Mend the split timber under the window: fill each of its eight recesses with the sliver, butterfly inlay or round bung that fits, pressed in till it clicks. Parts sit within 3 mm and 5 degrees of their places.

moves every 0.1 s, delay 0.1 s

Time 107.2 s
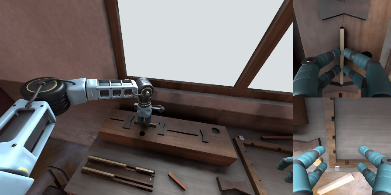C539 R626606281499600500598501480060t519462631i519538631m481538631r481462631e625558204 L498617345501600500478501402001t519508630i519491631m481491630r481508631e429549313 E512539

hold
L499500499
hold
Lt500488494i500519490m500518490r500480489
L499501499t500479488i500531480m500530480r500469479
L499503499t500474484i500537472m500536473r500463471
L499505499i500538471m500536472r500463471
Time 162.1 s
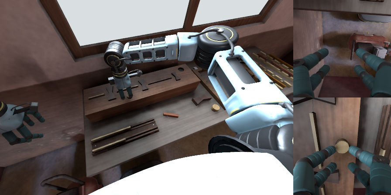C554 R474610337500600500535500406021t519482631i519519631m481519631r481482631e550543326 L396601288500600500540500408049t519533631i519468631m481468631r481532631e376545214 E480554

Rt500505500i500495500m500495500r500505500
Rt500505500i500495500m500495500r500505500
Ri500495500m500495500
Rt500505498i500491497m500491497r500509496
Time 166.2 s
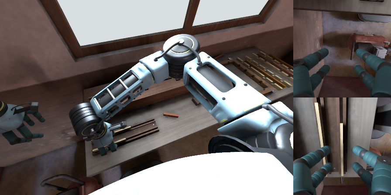C554 R462622282500600500535500406039t519472631i519527631m481527631r481473631e525546320 L396601288500600500540500408049t519533631i519468631m481468631r481532631e376545214 E480554

R500509500t500506500i500495500m500494500r500505500
R500518500500499500500t500511500i500490500m500490500
R500523500t500506500i500494500m500493500r500505500
R501521500t500505500i500495500m500495500r500505500
R501517500i500497500m500497500r500505500
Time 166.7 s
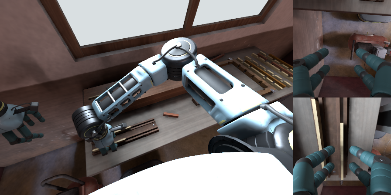C554 R461626282500600500535500406024t519480631i519520631m481520631r481477631e524549319 L396601288500600500540500408049t519533631i519468631m481468631r481532631e376545214 E480554

R501512499t500503499r500503499
R501507499t500508497i500490497m500490497r500510497
Rt500501500i500499500m500499500r500502500
hold
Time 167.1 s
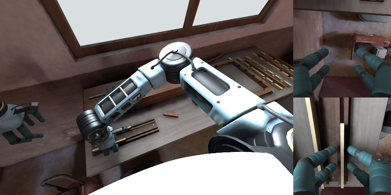C554 R461631282500600500535500406016t519484630i519516630m481516631r481483630e524551319 L396601288500600500540500408049t519533631i519468631m481468631r481532631e376545214 E480554

hold
Rt500504501i500497501m500497501r500503501
Rt500505500
Rt500506500i500496500m500495500r500505500
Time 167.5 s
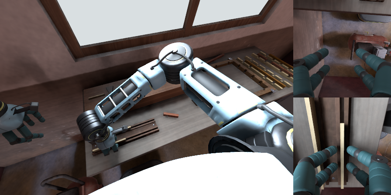C554 R461632282500600500535500406015t519485631i519516631m481516631r481484631e524551319 L396601288500600500540500408049t519533631i519468631m481468631r481532631e376545214 E480554

Rt500506500i500495500m500495500r500505500
Rt500505500i500495500m500495500r500505500
Rt500506500i500495500m500495500r500505500
Rt500500499i500500499m500500499r500505500
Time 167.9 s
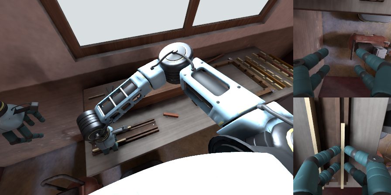C554 R461632282500600500535500406004t519491632i519511631m481511631r481490631e524551319 L396601288500600500540500408049t519533631i519468631m481468631r481532631e376545214 E480554

Rt500504498i500495498m500495498r500504498
Rt500508496i500488495m500488495r500509495
Rt500512495i500482492m500482492r500514492
R502498499r500515493
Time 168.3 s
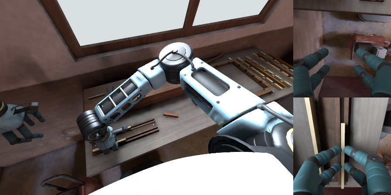C554 R461632282500600500535500406002t519492631i519510631m481510631r481491631e524551319 L396601288500600500540500408049t519533631i519468631m481468631r481532631e376545214 E480554

R502489500t500512495r500515493
R503479502
R509468511
R518463522
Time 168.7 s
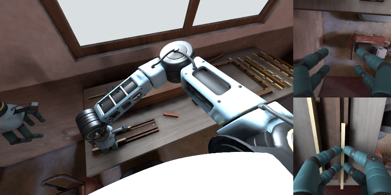C554 R461629282500600500535500407001t519493631i519510631m481509631r481492631e524550319 L396601288500600500540500408049t519533631i519468631m481468631r481532631e376545214 E480554

R529465535
R536471545
R541476551
R542478553
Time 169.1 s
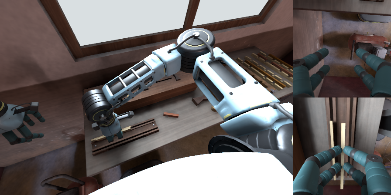C554 R469617293499600500535500406001t519493631i519510631m481509631r481492631e537543324 L396601288500600500540500408049t519533631i519468631m481468631r481532631e376545214 E480554

R542478552
R542479553
R543481553
R543484554
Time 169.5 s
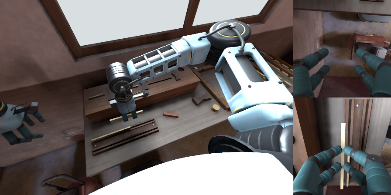C554 R483610311499600500535500406001t519493631i519510631m481509631r481492631e557540326 L396601288500600500540500408049t519533631i519468631m481468631r481532631e376545214 E480554

R544488555e543498492
R544493555e538500491
R544498556e535501490
R544502556
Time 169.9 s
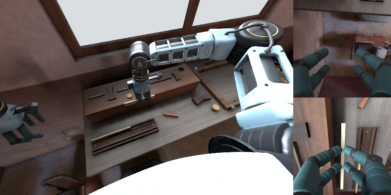C554 R497605329499600500535500406001t519493631i519510631m481509631r481492631e573539323 L396601288500600500540500408049t519533631i519468631m481468631r481532631e375545214 E480554

R544503556
R544504555
R544504554
R541504551
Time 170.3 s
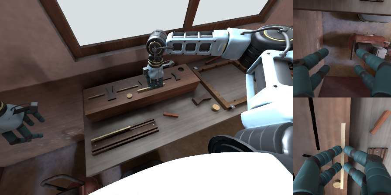C554 R512605348499600499535500407001t519493631i519510631m481509631r481492631e582541320 L396601288500600500540500408049t519533631i519468631m481468631r481532631e375545214 E480554

R534503542
R526502531
R515501517
hold
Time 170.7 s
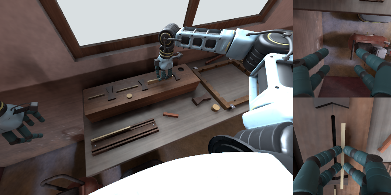C554 R523607364499600499535500407001t519493631i519510631m481509631r481492631e585543319 L396601288500600500540500408049t519533631i519468631m481468631r481532631e375545214 E480554

R502500501
hold
hold
hold
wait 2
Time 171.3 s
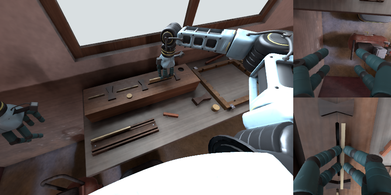C554 R525607366500600500535500406001t519493631i519510631m481509631r481492631e585543319 L396601288500600500540500408049t519533631i519468631m481468631r481532631e375545214 E480554

R500499499
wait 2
R498504503499499500500
R496508507499498500500
R495511507499498499500
R497512504
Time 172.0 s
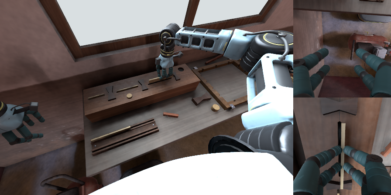C554 R524608367500600499537499407001t519493631i519510631m481509631r481492631e584543320 L396601288500600500540500408049t519533631i519468631m481468631r481532631e375545214 E480554

R499511501
R501510500
R501507499
hold
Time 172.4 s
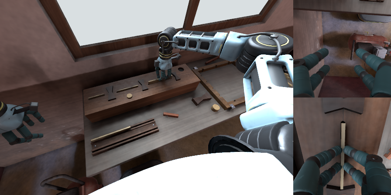C554 R524612368501600499537498407001t519493631i519510631m481509631r481492631e582545321 L396601288500600500540500408049t519533631i519468631m481468631r481532631e375545214 E480554

hold
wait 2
R501501499t500517490i500473484m500474484r500525485
R501503499t500526483i500462471m500463472r500536473
R501505499t500527482i500461469m500462470r500537471
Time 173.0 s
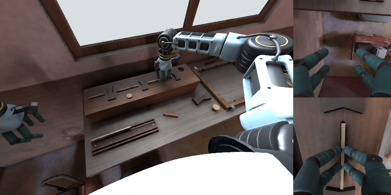C554 R524613368501600499537499407000t519493631i519510631m481509631r481492631e582545321 L396601288500600500540500408049t519533631i519468631m481468631r481532631e375545214 E480554

R500506499
R500507499
R500509499
R501511499
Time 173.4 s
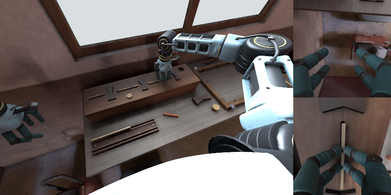C554 R524615368501600499537499407000t519494630i519509631m481508631r481493630e582546321 L396601288500600500540500408049t519533631i519468631m481468631r481532631e375545214 E480554

R501513499
R501514499
R501513499
R501509499e498501501
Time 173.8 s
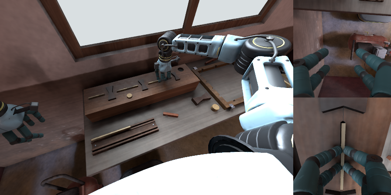C554 R523615369501600500537499407000t519494630i519509630m481508630r481493630e581547322 L396601288500600500540500408049t519533631i519468631m481468631r481532631e375545215 E480554

R501504499e498498501
R501500499
R501496499
R501496499
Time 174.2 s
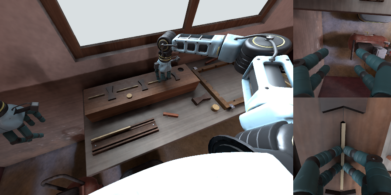C554 R523615369501600499537499407000t519494630i519509630m481508630r481493630e581546321 L396602288500600500540500408049t519533631i519468631m481468631r481532631e375545215 E480554

R501496499
hold
hold
hold
R501497499t500514492i500478488m500479488r500521488
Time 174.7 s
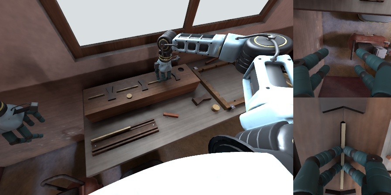C554 R524615368501600499537499407000t519494630i519509631m481508630r481493630e582545320 L396601288500600500540500408049t519533631i519468631m481468631r481532631e375545214 E480554

R501498499t501500500i500499500m500499500r500499500
Rt500498500i500502500m500502500r500498500
R501497499t500496500i500504500m500504500r500496500
R503491498t499489499i500510499m500510499r500490499
R508483496t499475499i500523499m500523499r500477499
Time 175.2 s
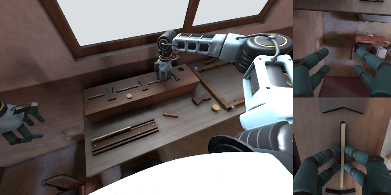C554 R524614368501600499537499407007t519490631i519513631m481512631r481489631e582545321 L396601288500600500540500408049t519533631i519468631m481468631r481532631e375545214 E480554

R522482488t500468500i500531500m500531500r500469500
R538485479t500477500i500523500m500524500
R551491472t500488500m500514500r500486500
R558496469r500494500
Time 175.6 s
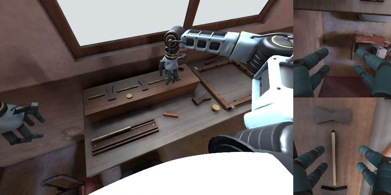C554 R532609364501600499537499407065t519459631i519540631m481540631r481460631e589544317 L396602288500600500540500408049t519533631i519468631m481468631r481532631e376545214 E480554

R561498468499501500500
R561500468
R560503468499501500500
R560507467
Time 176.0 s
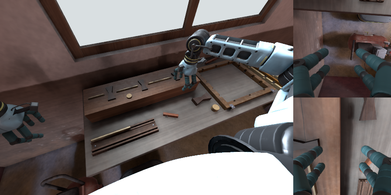C554 R552608353500600500536500407070t519457631i519543631m481543631r481457631e606546303 L396601288500600500540500408049t519533631i519468631m481468631r481532631e375545214 E480554

R559512468
R558517468
R557522469500501500500e520516446
R556525469
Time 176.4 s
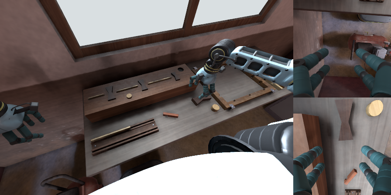C554 R572613343500600499536500407070t519457631i519543631m481543631r481457631e618551285 L395601288500600500540500408049t519533631i519468631m481468631r481532631e375545214 E480554

R553526471
R549524473
R540520477
R529514483
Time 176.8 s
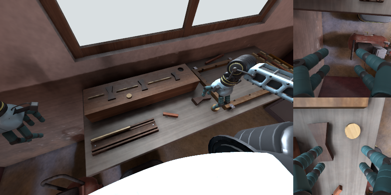C554 R589621334499600500536500407070t519457631i519543631m481543631r481457631e622555267 L395601288500600500540500408049t519533631i519468631m481468631r481532631e375545215 E480554

R517508490
hold
hold
hold
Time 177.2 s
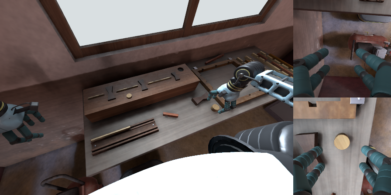C554 R595624330499600500535500407070t519457631i519543631m481543631r481457631e623555260 L395601288500600500540500408049t519533631i519468631m481468631r481532631e375545215 E480554

hold
R500509499t500506500i500495500m500495500r500505500
R500518499500501499500
R500523500t500506500i500495500m500495500r500505500e500502505
R500522500t500505500i500495500m500495500r500505500
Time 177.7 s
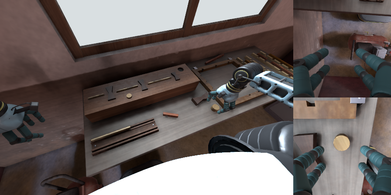C554 R595627330500600499535499406063t519461631i519540631m481540631r481460631e623555261 L395601288500600500540500408049t519533631i519468631m481468631r481532631e375545215 E480554

R500517499501500500500t500505500i500495500m500495500r500505500
R500513499i500495500m500495500r500505500
Rt500506499i500490499m500491499r500510499
Rt500501500i500498500m500498500r500502500
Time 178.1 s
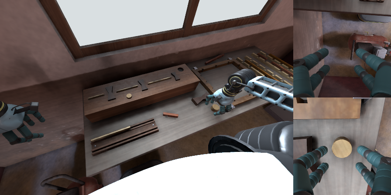C554 R595634330500600500535500406052t519467631i519535631m481535631r481465631e623556263 L395601288500600500540500408049t519533631i519468631m481468631r481532631e375545214 E480554

R500500499
Rt500498501
hold
Rt500506500i500494500m500494500r500506500
Rt500512500i500488500m500488500r500512500
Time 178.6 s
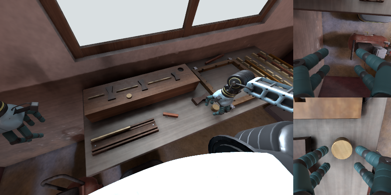C554 R595635330500600500535500406049t519467631i519532631m481532631r481468631e623556263 L395601288500600500540500408049t519533631i519468631m481468631r481532631e375545215 E480554

Rt500512500i500488500m500488500r500512500
Rt500502499i500496499m500496499r500504499
Rt500504498i500491497m500494498r500506498
Rt500509497i500485495m500489496r500511496
